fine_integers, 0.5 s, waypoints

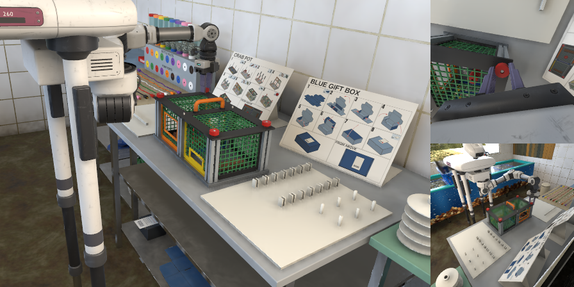R 716 264 989, 0 0 -100, 93 38 0, 28. Base. Camera -86 -980 1405, 52 75 -41, 83 -55 6
71576,26377,98916,-17512,-26059,-48,2829,0,0,0

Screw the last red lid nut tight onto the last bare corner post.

71584,26438,98965,-28650,-12678,-34,1840,-1,-40,-1
